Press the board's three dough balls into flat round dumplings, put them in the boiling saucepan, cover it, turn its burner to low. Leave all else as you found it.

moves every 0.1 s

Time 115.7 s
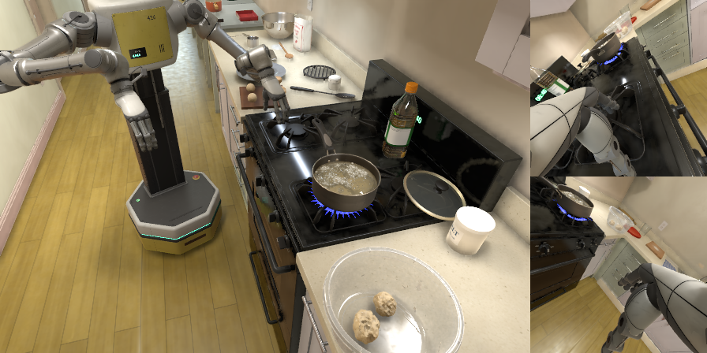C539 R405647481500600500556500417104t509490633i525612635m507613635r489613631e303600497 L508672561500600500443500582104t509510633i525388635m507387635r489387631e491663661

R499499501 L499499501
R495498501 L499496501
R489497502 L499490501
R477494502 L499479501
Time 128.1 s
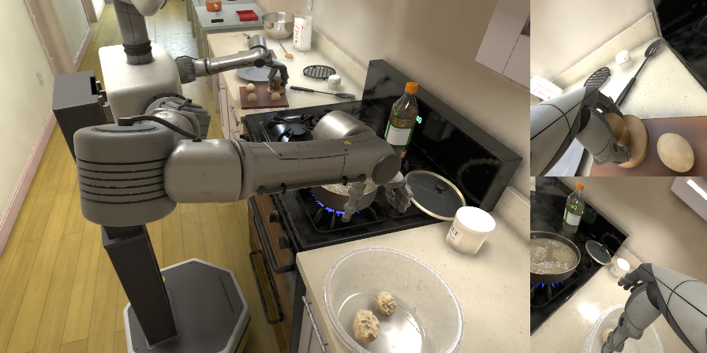C539 R556625378500600500594500535104t509490633i525612635m507613635r489613631e462557322 L517677640500600500421500439051t513484634i525417635m506415635r489415631e412642602

Lt501496500i500505500m500505500r500505500
Li500505500m500505500r500505500
Lt501496500i500505500m500505500r500505500
Li500504500m500505500r500505500
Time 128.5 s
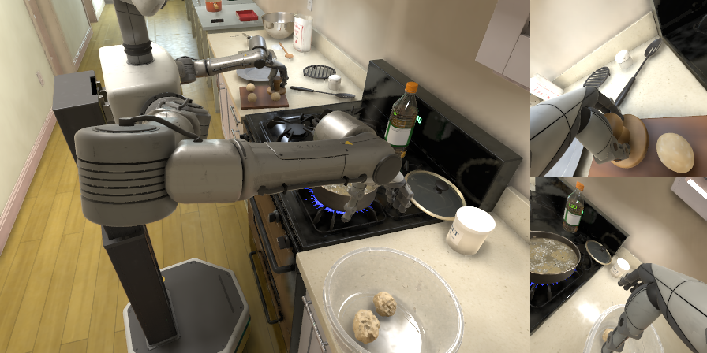C539 R556625378500600500594500535104t509490633i525612635m507613635r489613631e462557322 L517677640500600500421500439041t514479634i525424635m506422635r489421631e412643602

Lt501496500i500504500m500505500r500505500
Li500504500m500505500r500505500
Lt501497501i500504500m500505500r500505500
Lt500497501i500504500m500505500r500505500
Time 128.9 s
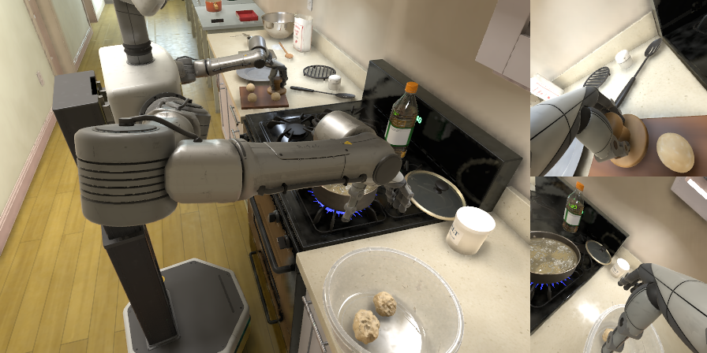C539 R556625378500600500594500535104t509490633i525612635m507613635r489613631e462557322 L517677640500600500421500439032t514476634i525428635m506428635r489427631e412643602

Lt501496500i500505500m500505500r500505500
Lt501494500i500505500m500505500r500505500
Lt500499500i500505500m500501500r500505500
Li500505500r500505500
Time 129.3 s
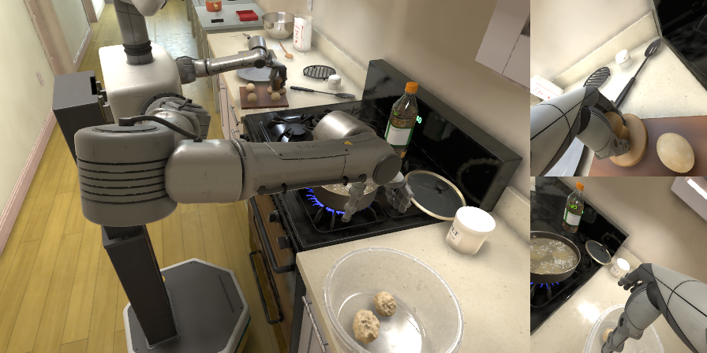C539 R556625378500600500594500535104t509490633i525612635m507613635r489613631e462557322 L517677640500600500421500439027t514475635i525433636m506430636r489433631e412643602

Lt501495499i500501500m500502499r500505500
L499502500t501489498i499502499m500504499
L499505500t501488498
L499507499t501490498i499504498
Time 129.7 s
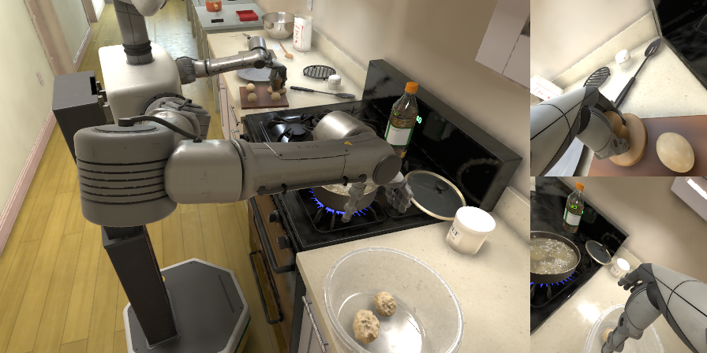C539 R556625378500600500594500535104t509490633i525612635m507613635r489613631e462557322 L517677640500600500421500439025t515473634i525433635m506431636r489437631e412643602

L499508499t501490498m500505498
Lt501489497i500505498
L499508500t501488497i499506498
Lt501488498
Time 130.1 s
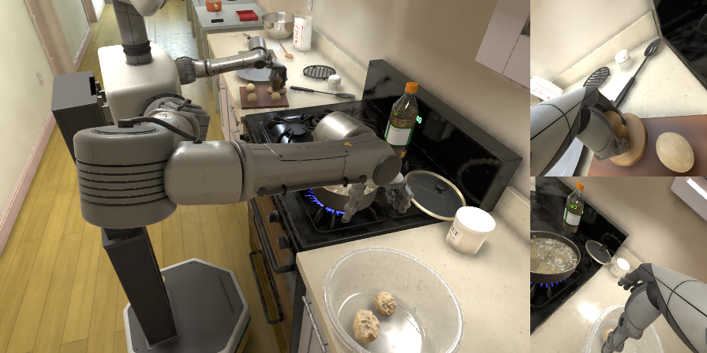C539 R556625378500600500594500535104t509490633i525612635m507613635r489613631e462557322 L517677640500600500421500439024t515473634i525434635m506431635r489437631e412643602

Lt501488498
Rt500501500i500499500m500498500r500498500 L498506500t501488498
Rt501505501i500495501m500495500r500495500 L497499500t501488498
Rt501508501i500492501m500492500r500492500 L495488500t501488498
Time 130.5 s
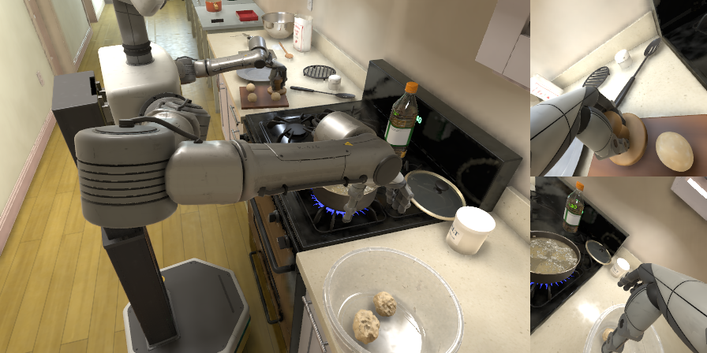C539 R556625378500600500594500535100t509493634i525609636m506609635r489610631e462557322 L517677640500600500420499439024t515472634i524433635m506430635r489437631e412643602

Rt502510500i500490500m500490500r500490500 L487471501t500489498
Rt501508500m500495500r500495500 L477458502t500489497m500506498
Rt500508501i500497500m500498500r500495500 L461465503t500489497
Rt500501500i500501500m500499500r500499500 L448480505t500489497
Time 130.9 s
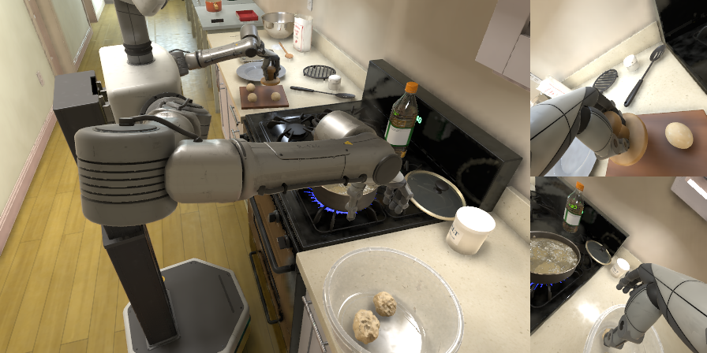C539 R556625378500600500594500535082t511504635i525601636m506602635r489601631e462557322 L506664641500600500421500439024t515472634i524433635m506430636r489437631e404637605

Rt500502500i500497500m500495500r500496500 L442492506t500489497
Rt500510500i500493500m500496500 L444497506t500489498
Rt500498500i500501500m500499500r500499500 L458505505t500489498
Rt500499500i500500499m500499500r500499500 L474514503t500489498
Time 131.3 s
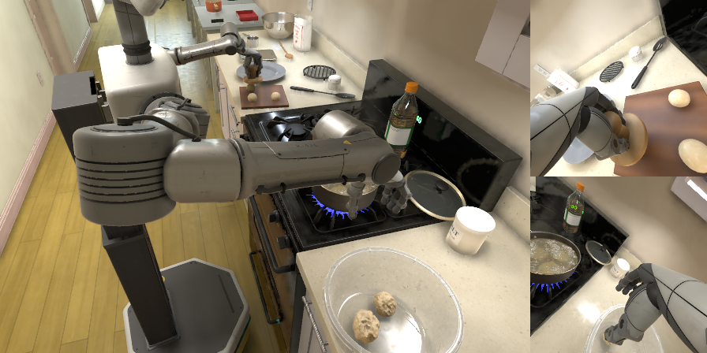C539 R556625378500600500594500535076t511507635i525598636m506599635r489599631e462557322 L486665643501600500421501439024t515472634i524433635m506430636r489438631e384633604

Ri500501500 L489520501t500489497
Rt500499499 L496522500t500489497
L498522499t500489497
L498521499t500489498i500506499
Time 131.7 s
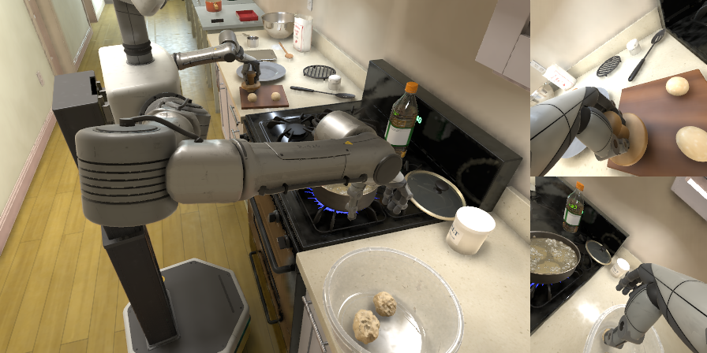C539 R556625378500600500594500535077t511504634i525598636m506598635r489598631e462557322 L485673644500600500421500439024t515473634i524433635m506431635r489437631e381637602

L498522499t500489498
L498523500t500488498m500505499
L498520500t501488498
L498518501t501487497
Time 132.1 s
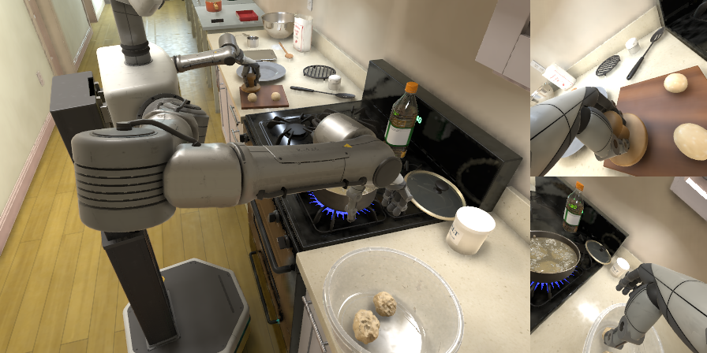C539 R556625377500600500594500535077t511504634i525598636m506598635r489598631e463557322 L485675643501600501421501439024t515473634i525434635m506431635r489438631e381639601

L498518501t501487497
Lt501487497
Lt501487498
L498515500t501487498
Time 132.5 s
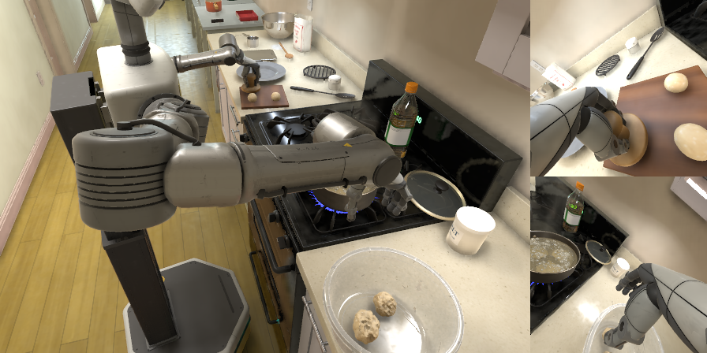C539 R556625377500600500594500535077t511504634i525598636m506598635r489598631e463557322 L485675643501600501421501439024t515473634i525434635m506431635r489438631e381639601

L498508499t501487498
L498498498t501487497
L499483491t501488498
L500469482
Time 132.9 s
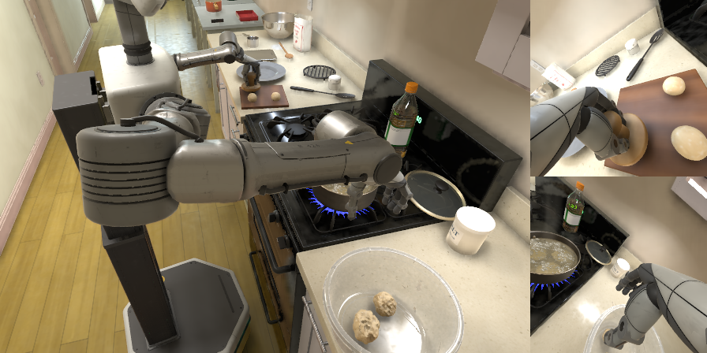C539 R556625379500600500594500535077t511504634i525598636m506598635r489598631e462557322 L485671641500600500421500439024t515472634i525433636m506430636r489438631e381637602

L501467466
L502477452
L503489448
L504496453
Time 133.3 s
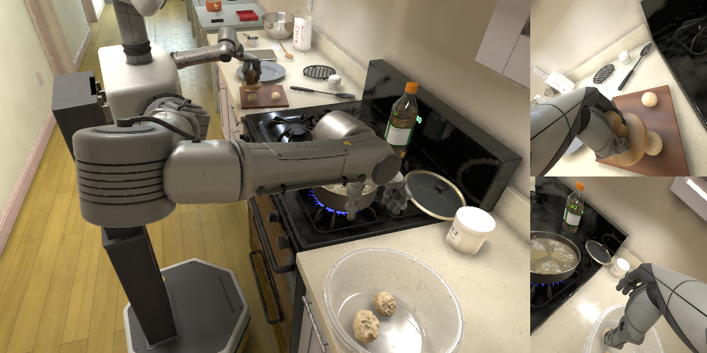C539 R556625378500600500594500535077t511504634i525598636m506598635r489598631e462557322 L486663623500600501421500439024t515472634i525433636m506430636r489438631e380636602

L503507468e503506498
L501517482
L499522493
L499521498
